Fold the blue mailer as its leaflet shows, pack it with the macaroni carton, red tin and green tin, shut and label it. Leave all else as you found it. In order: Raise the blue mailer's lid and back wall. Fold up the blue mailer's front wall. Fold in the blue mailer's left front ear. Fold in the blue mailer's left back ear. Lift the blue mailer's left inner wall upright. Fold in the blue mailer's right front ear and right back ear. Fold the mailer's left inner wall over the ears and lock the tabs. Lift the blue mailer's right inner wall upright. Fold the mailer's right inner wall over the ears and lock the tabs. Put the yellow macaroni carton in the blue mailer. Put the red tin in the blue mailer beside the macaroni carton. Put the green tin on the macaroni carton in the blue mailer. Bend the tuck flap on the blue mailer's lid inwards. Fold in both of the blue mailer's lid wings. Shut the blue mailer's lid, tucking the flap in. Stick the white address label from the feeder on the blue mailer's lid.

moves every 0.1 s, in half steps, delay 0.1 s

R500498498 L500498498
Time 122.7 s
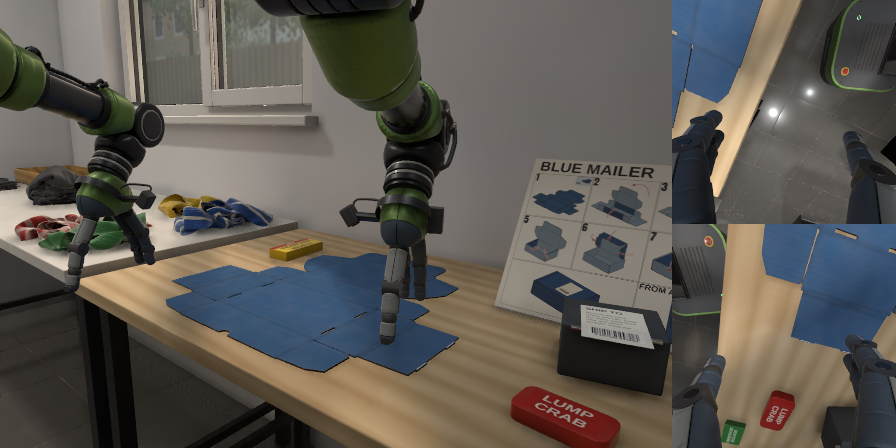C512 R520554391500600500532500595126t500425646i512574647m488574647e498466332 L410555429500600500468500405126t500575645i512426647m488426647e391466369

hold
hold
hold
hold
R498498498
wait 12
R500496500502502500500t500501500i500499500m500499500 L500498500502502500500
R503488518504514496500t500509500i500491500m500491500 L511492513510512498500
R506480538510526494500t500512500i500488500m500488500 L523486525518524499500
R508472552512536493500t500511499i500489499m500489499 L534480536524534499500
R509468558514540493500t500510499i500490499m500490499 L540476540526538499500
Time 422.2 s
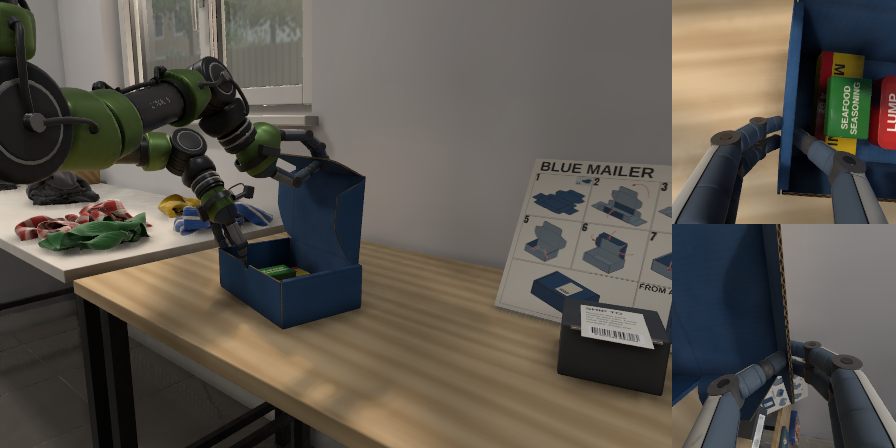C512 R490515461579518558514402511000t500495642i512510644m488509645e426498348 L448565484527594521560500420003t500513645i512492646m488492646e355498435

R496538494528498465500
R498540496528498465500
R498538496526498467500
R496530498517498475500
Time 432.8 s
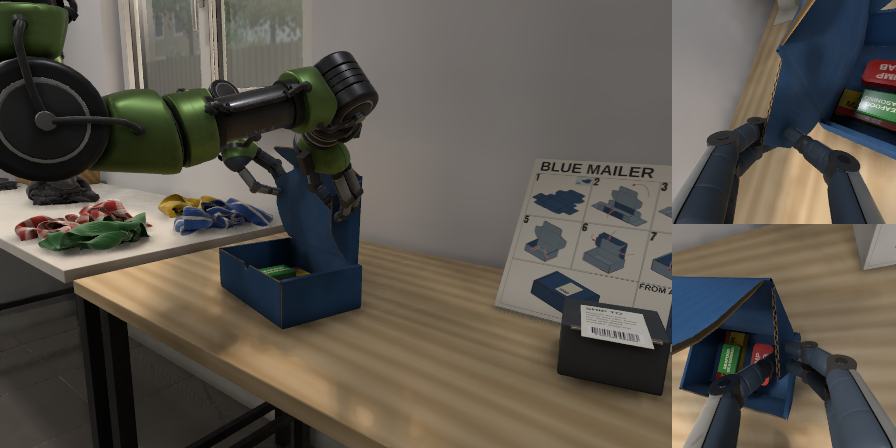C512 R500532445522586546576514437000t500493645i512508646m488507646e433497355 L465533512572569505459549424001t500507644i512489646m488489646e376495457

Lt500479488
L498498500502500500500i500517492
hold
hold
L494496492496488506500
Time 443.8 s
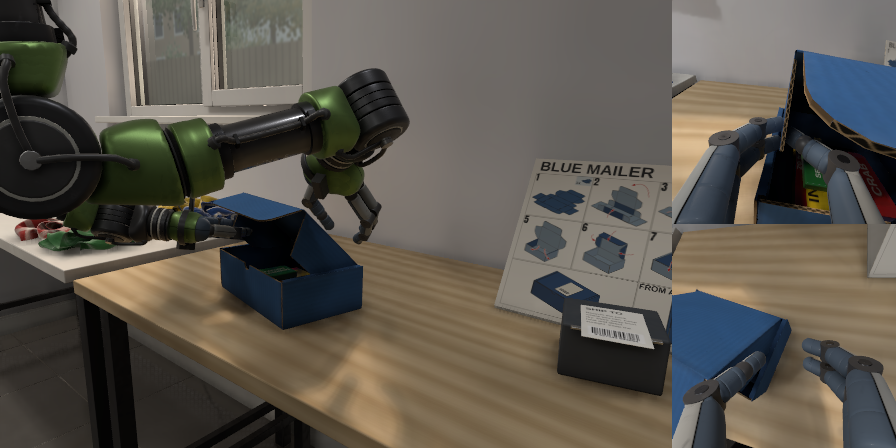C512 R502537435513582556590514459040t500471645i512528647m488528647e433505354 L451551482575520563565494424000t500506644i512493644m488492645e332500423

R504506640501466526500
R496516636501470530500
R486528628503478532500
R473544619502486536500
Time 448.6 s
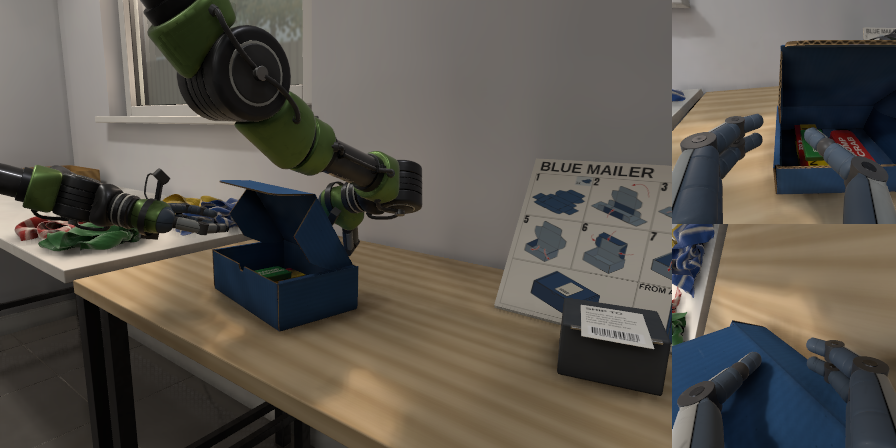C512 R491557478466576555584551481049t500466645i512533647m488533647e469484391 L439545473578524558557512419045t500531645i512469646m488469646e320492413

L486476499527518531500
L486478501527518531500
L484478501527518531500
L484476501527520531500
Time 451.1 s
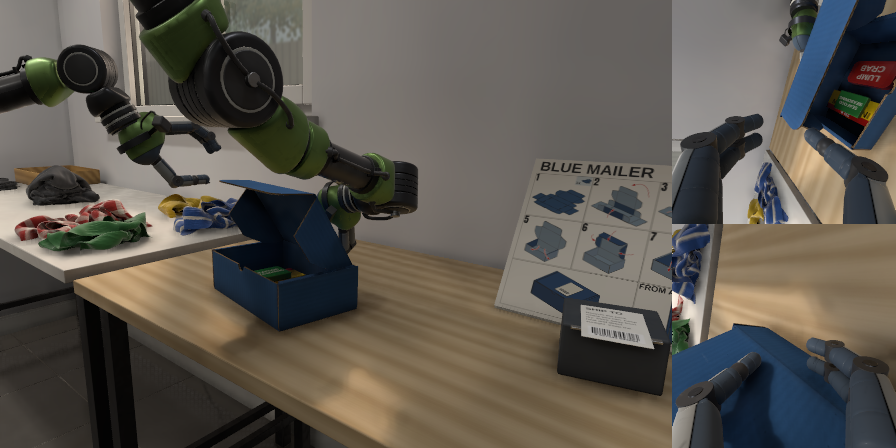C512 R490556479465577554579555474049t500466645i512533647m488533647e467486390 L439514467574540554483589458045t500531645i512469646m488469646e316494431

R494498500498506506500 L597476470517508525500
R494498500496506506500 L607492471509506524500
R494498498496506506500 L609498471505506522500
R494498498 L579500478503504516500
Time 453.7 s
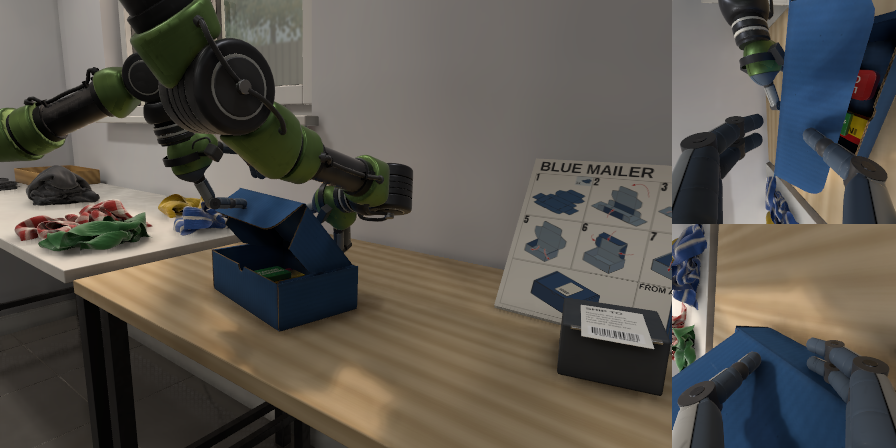C512 R488556479464576554575558468050t500466646i512533647m488533647e465488388 L459527458566555552457584466043t500530645i512469646m488469646e347504440

L506550506496500504500
L506546504496500504500t500504501
L504544504496500506500
L504540502496500506500t500504501
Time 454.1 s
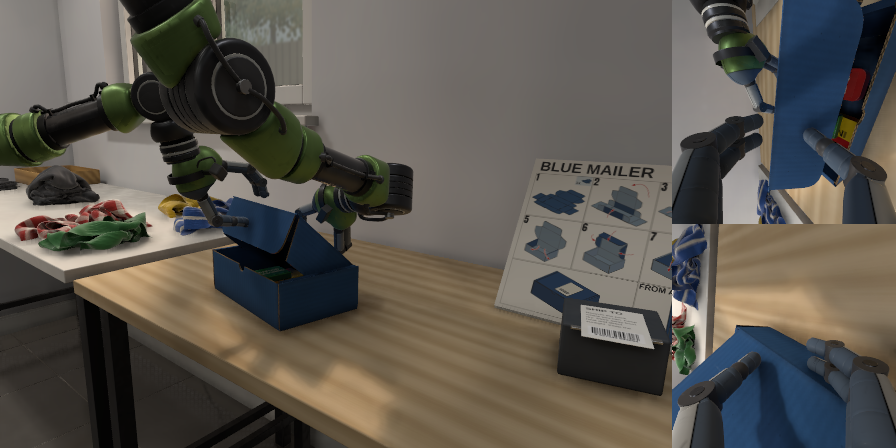C512 R488556479464576554575558468050t500466646i512533647m488533647e465488388 L460535458564558550455581463044t500531645i512469646m488469646e347504439

L504534502496500508500
L502522502
hold
L500504500
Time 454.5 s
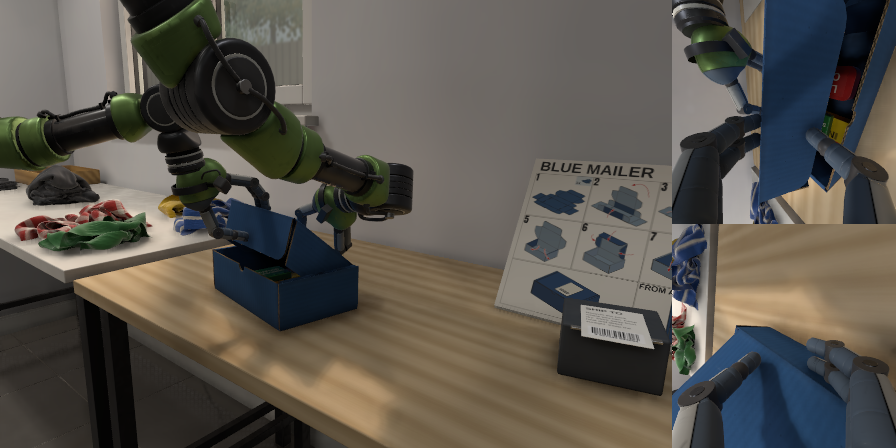C512 R488556479464576554575558468050t500466646i512533647m488533647e465488388 L460540459562562549452579461047t500533646i512469646m488469646e349505439

hold
Lt500500499
Lt500499500m500501501
L500504498500500498500
L496516494504500494500t500493499i500504500m500504500
L494528490506500490500t500489497i500508499m500508498
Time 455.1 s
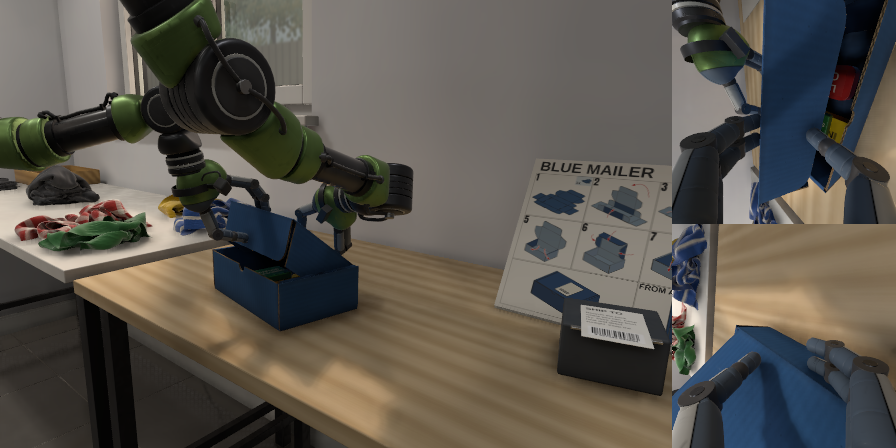C512 R488556479464576554575558468050t500466646i512533647m488533647e465488388 L460541459561562549452579461047t500533646i512469646m488469647e349505439

L493534488509502488500t500488497
L491536488511502486500t500492499
L491536488513502483500t500497500i500504500m500504500
L490532490509500488500t500500501i500502500m500502500
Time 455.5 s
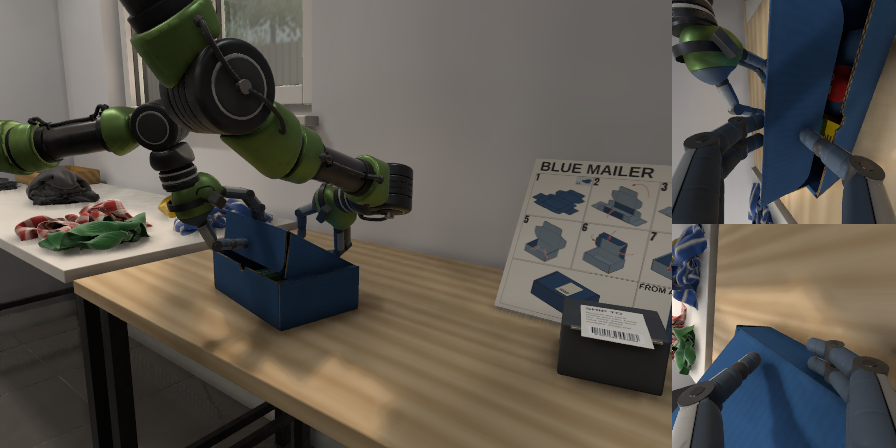C512 R488556479464576554575558468050t500466646i512533647m488534647e465488388 L459545457565557551456583465036t500525644i512473646m488472646e344504440

L490520490496500504500t500501500i500501500m500501500
Rm500499499 L490508490485500521500t500501500i500500501m500500501
L490502490477500531500t500501500i500499500
L490502490472500535500t500501501
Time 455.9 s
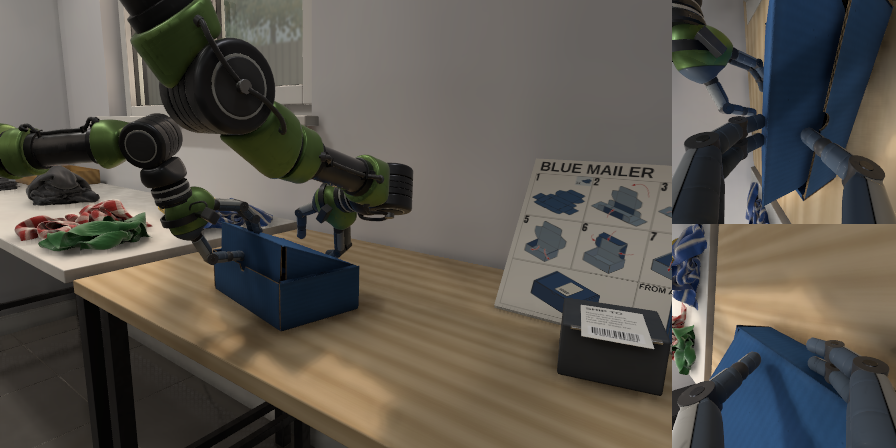C512 R488556479464576554575558468050t500466646i512533647m488534647e465488388 L457550456565556551456583465039t500528645i512472647m488472647e343504440

L490504490472500535500m500501499
Rm500499500 L488510489472500535500t500504501i500499500m500499499
L488518489472502535500t500503500
L486528489475502531500
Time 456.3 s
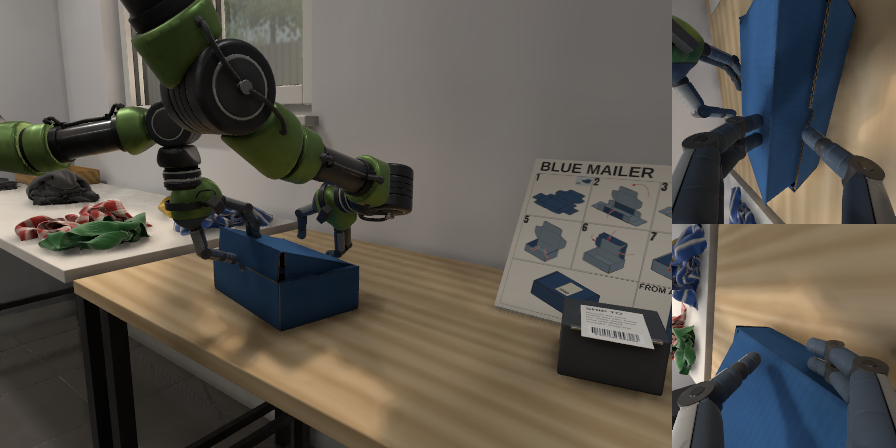C512 R488557479464576554575558468050t500466646i512533647m488533646e465488388 L455551454552575541442567453043t500529646i512469647m488469647e350505439

Rm500499501 L488536491481500523500
L490538492489500516500
L492534494i500503499m500503499
L496528496
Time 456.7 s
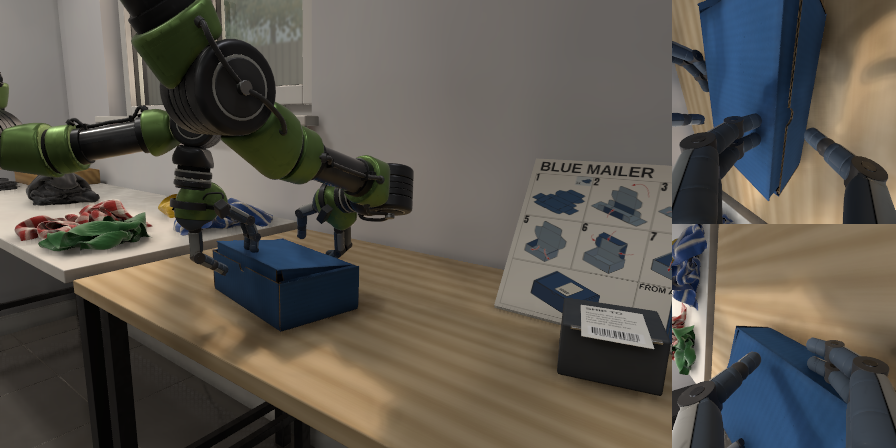C512 R488557479464576554575558468050t500466646i512533647m488533647e465488388 L453557452540586531433551446047t500531645i512467647m488467647e357505438

Rm500500499 L496524498m500503499
L498518500i500503500m500503500
hold
Li500503500
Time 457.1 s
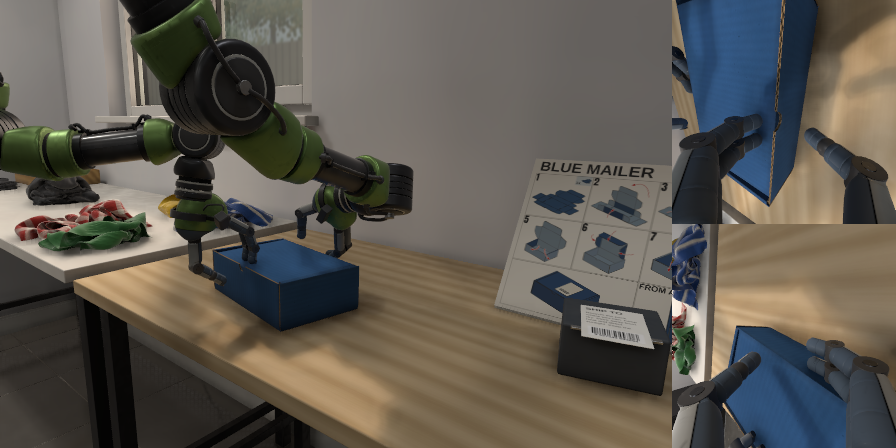C512 R488556479464576554575558468050t500466646i512533647m488533646e465488388 L453561452539587531432550446046t500531645i512468646m488469646e357505439

Lm500503501
Rm500500501 L498506500i500504500
hold
Rm500499501
Rm500499500 Li500505500m500504501
hold
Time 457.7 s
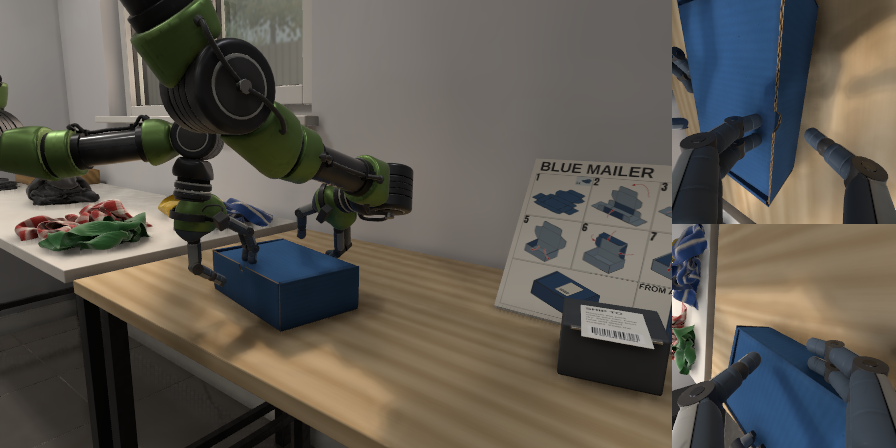C512 R488556479464576554575558468050t500466646i512533647m488533647e465488388 L453561452540586532433551446046t500531645i512468647m488469647e356505438

hold
R510470494t500505500i500495500m500494500 L498478500494492496500t500495500i500507500m500506500
R523444487500498496500 L500452502490482492500i500506500
R531436469499494484500t500506500i500495500 L502438508484472489500t500495500i500506499m500506499
R532452451499490470500t500505499m500497499 L503440514480466493500t500499500i500502500m500502500
R531470437498486460500t500513496i500490498m500490497 L507460520474464497500t500492498i500507498m500507498
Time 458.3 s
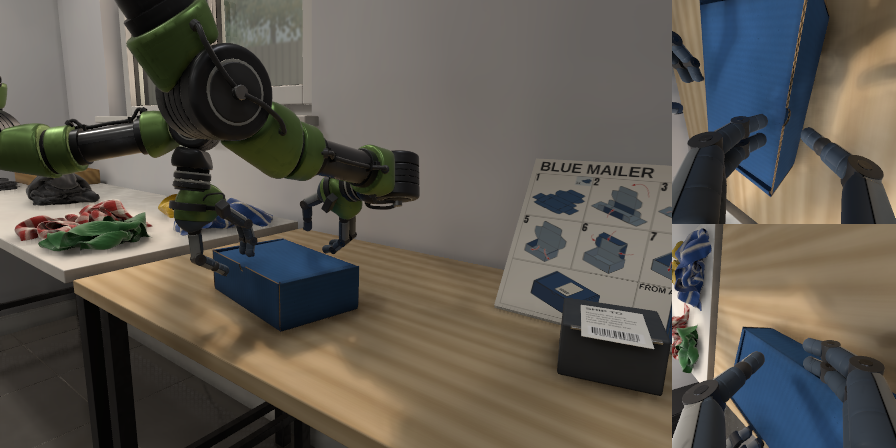C512 R491550477466577553577556469041t500470646i512528647m488528647e464490386 L453555452541586531439551439035t500527645i512474647m488474647e355505438

R531482433498486456500t500504499i500497499m500496499 L511474527472464499500t500498500i500502500m500502500
R531486433498484454500t500498501i500501500m500501501 L513484531470466501500t500492498i500506499m500506499
R531488433498484454500t500494502 L513490533470466501500t500502501i500499501m500499501
R531488431498484452500i500502501 L511490533470466501500t500502501
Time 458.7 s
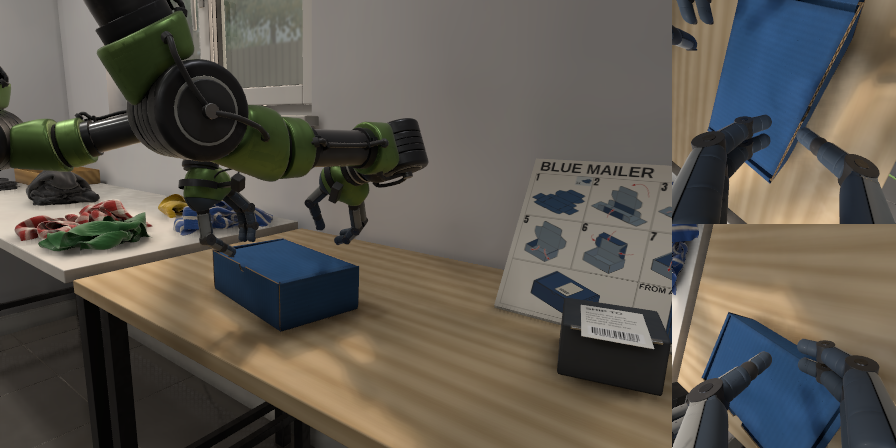C512 R497546467481584551590535475029t500477644i512524646m488523646e458495378 L455550456536590525454541421026t500522645i512479646m488478646e359505438

R529488431496484452500m500501500 L511490533470464501500
R527490431496484452500 L511488531470464501500
R529490431496484452500 L511490531470464503500i500499500
R531490431498484454500 L511490531470466503500
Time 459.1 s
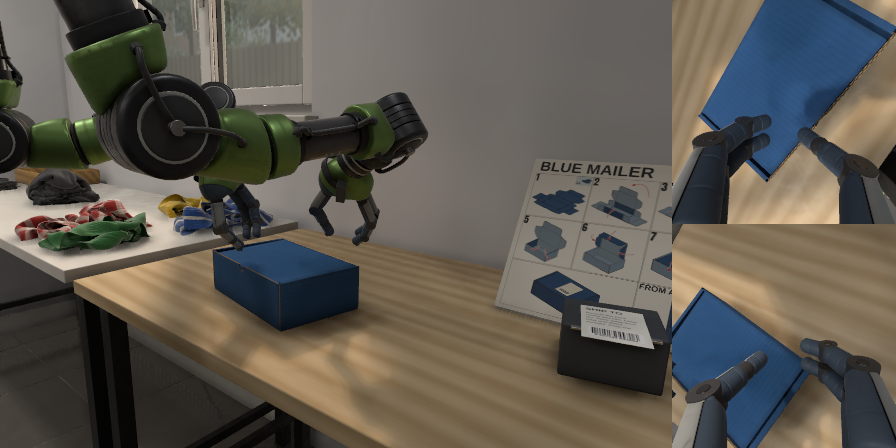C512 R503545456501587549598509483036t500473645i512526647m488526647e452499371 L457548462531594516471525408029t500524645i512478647m488478647e364505440

R533492431498484454500 L511490533470466503500
R541494426498482454500 L511490533470466501500
R550498420498480454500 L511490533470464501500
R564502413500478456500 L511490533470464501500
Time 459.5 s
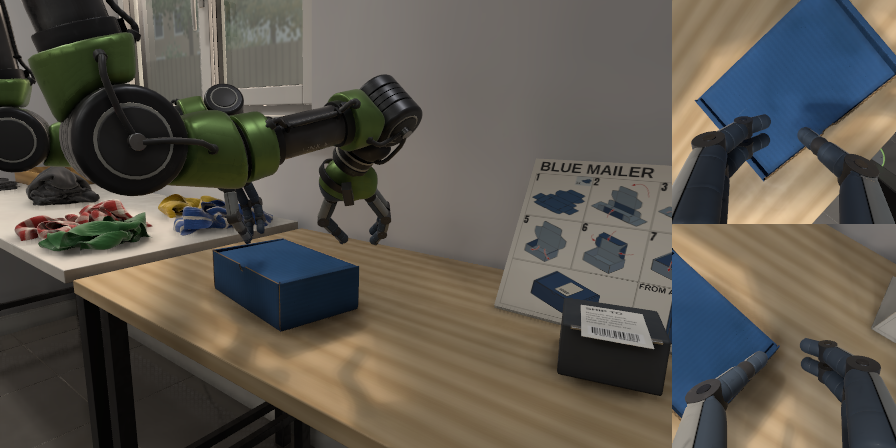C512 R508543446517585549599485491036t500473645i512526647m488526647e446502365 L458547466528596506488510401029t500524645i512477647m488478647e368505443

R574508407500474458500 L509490532470466501500
R584510404502472460500 L511490533470466501500
R593514400500470462500 L511492533470466501500
R597516398502470462500 L511492533470464503500
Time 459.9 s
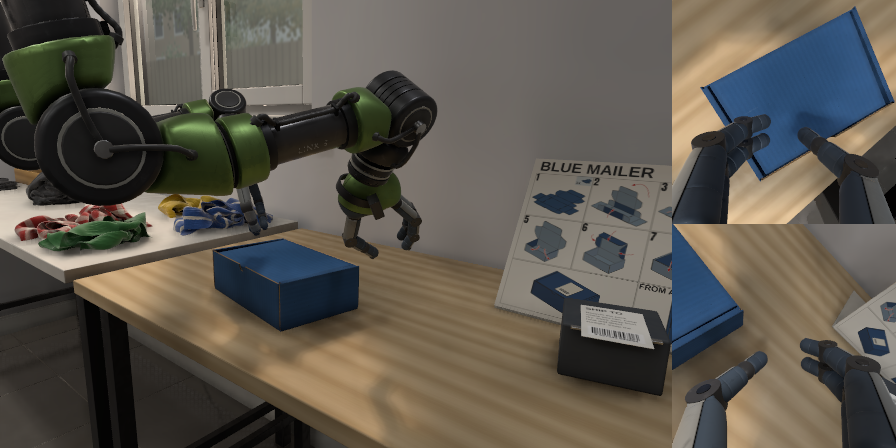C512 R521544430532578553591459506036t500473645i512526647m488526647e444503360 L460545472527596493510490401029t500524645i512477647m488478647e371504446

R599516398500468462500 L509492532470464503500
R597518396500468462500 L509490530470464503500
R599516398500468462500 L509490530472466501500
R599516396502468462500 L509490532472466501500
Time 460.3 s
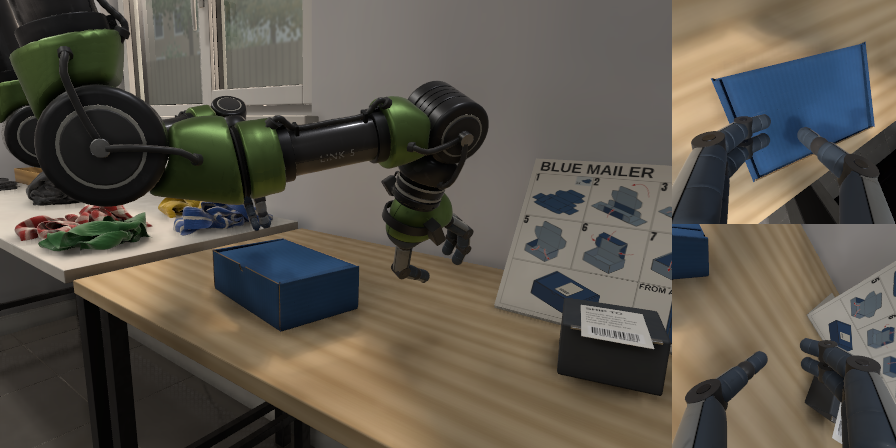C512 R536547415537571560579442519036t500473645i512526647m488526647e448502357 L462544476528594483528475407029t500524645i512477647m488478647e373504449

R599516398502468462500 L509490532470466501500
R599516396500468462500 L509492532470464501500
R599516398500470462500 L509492530472466501500
R599516396500470462500 L505494520480476501500
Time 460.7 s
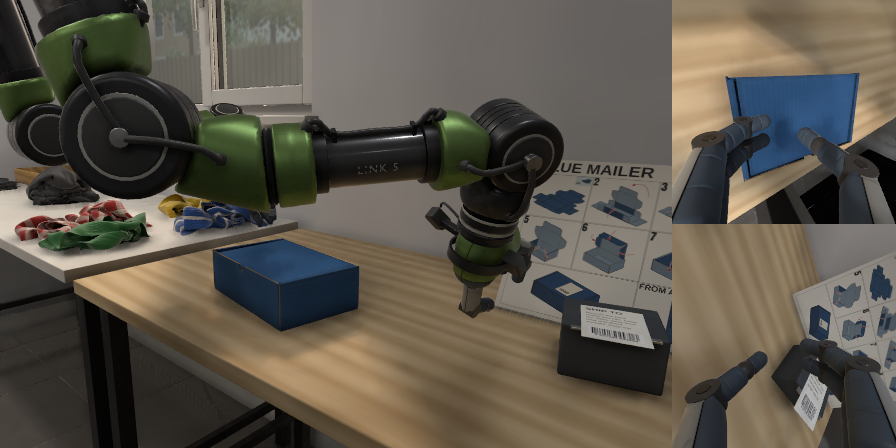C512 R555550396539561569558425533036t500473645i512526647m488526647e457500354 L464543482532590472548459422029t500524645i512477647m488478647e374503452

R599516396502470462500
R601516396502468462500
R594514402500470464500 L498498500
R567510429499480474500
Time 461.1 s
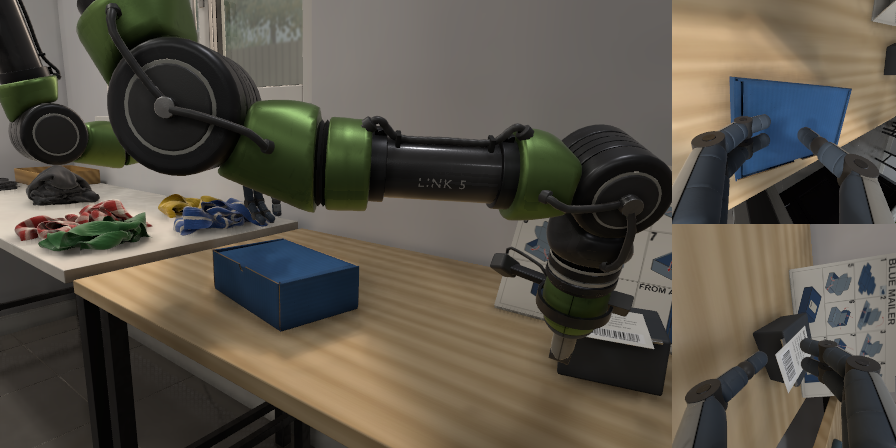C512 R572553380538551577534415540036t500473645i512526647m488526647e472493348 L465542485535588468556453432029t500524645i512477647m488478647e375503453

hold
R507500488498498494500
hold
hold
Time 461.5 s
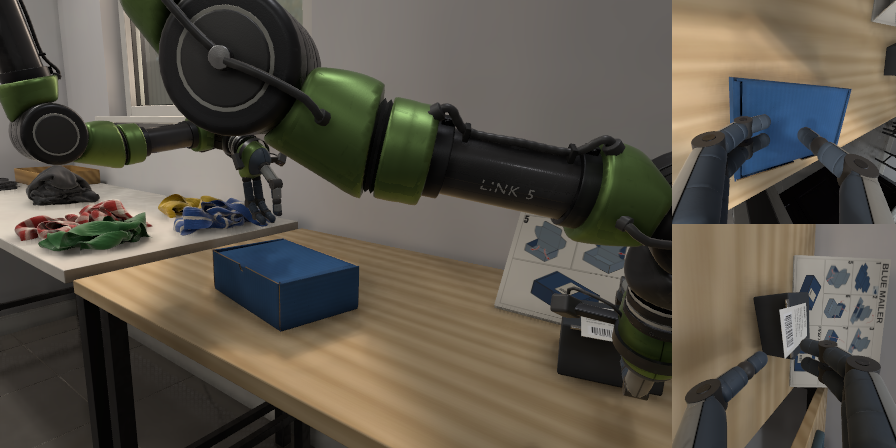C512 R581554371537547580520412542036t500473645i512526647m488526647e482487343 L465542485535588468556453431029t500524645i512477647m488478647e375503453

hold
hold
hold
R496498504
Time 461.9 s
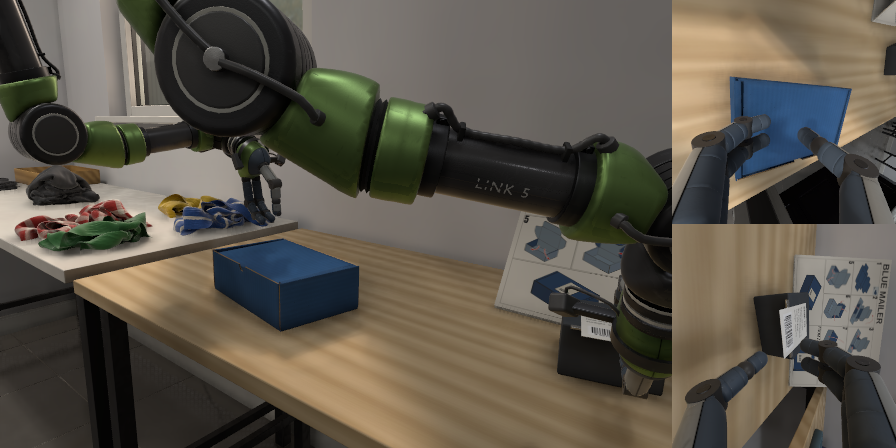C512 R581554371537547580520412543036t500473645i512526647m488526647e481487343 L465542485535588468556453431029t500524645i512477647m488478647e375503453

hold
hold
hold
hold
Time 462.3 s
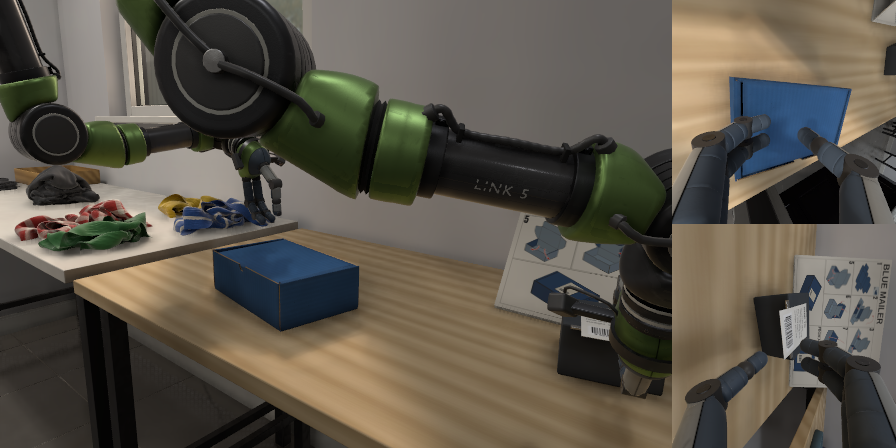C512 R581554371537547580520412543036t500473645i512526647m488526647e481487344 L465542485535588468556453431029t500524645i512477647m488478647e375503453

R499516518504500498500
R502534538508500496500
R508540552508502496500
R512532555506502496500
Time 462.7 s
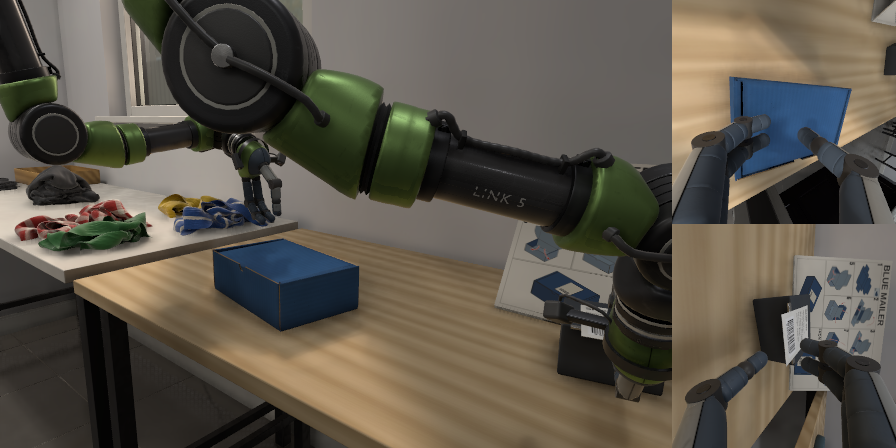C512 R581557375537545581519410540036t500473645i512526647m488526647e482486344 L465542485535588468556453431029t500524645i512477647m488478647e375503453

R516518549
R514508545
R511502529
hold
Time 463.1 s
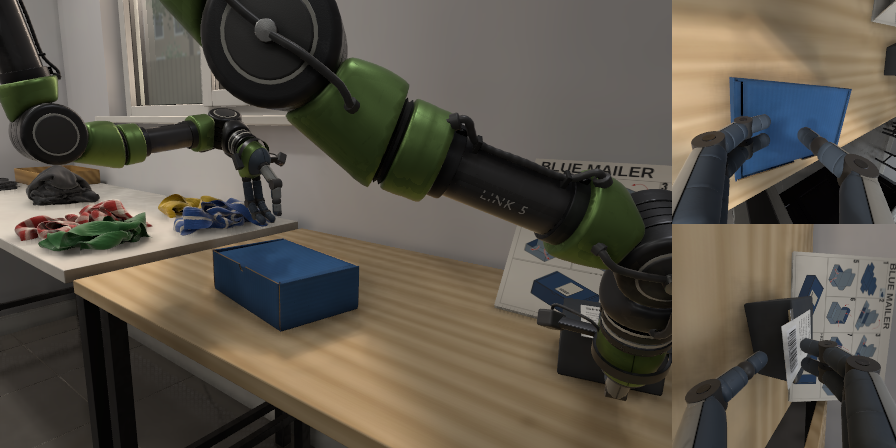C512 R584561383539542582518409538036t500473645i512526647m488526647e488482347 L465542485535588468556453431029t500524645i512477647m488478647e375503453

hold
hold
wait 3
R498494500
hold
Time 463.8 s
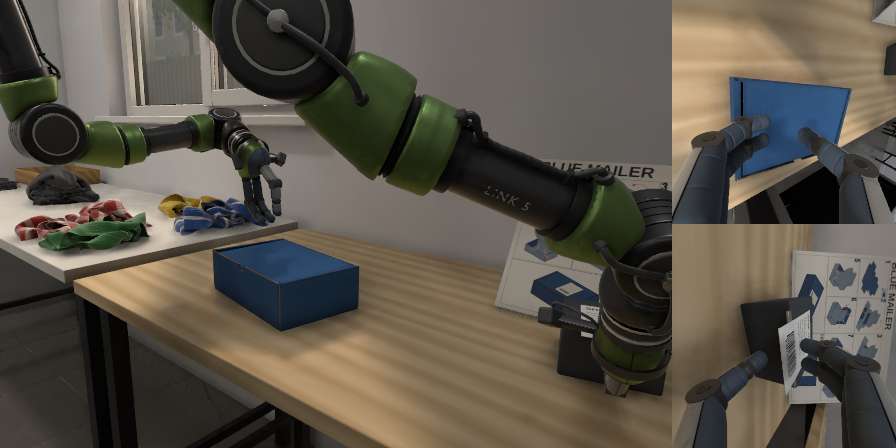C512 R585561384539543582518410539036t500473645i512526647m488526647e490480348 L465542485535588468556453431029t500524645i512477647m488478647e374503453

hold
hold
Rt500504500i500496500m500496500
Rt500505500i500495500m500495500
Rt500505500i500495500m500495500
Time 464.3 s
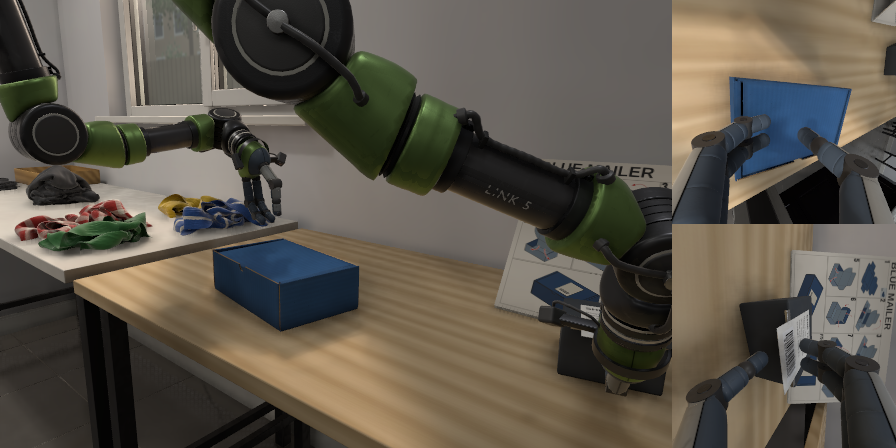C512 R585561384539543582518410539032t500475645i512524647m488524647e490480348 L465542485535588468556453431029t500524645i512477647m488478647e375503453

Rt500505500i500495500m500495500
Rt500505500i500495500m500495500
Rt500505500i500495500m500495500
Rt500505500i500495500m500495500
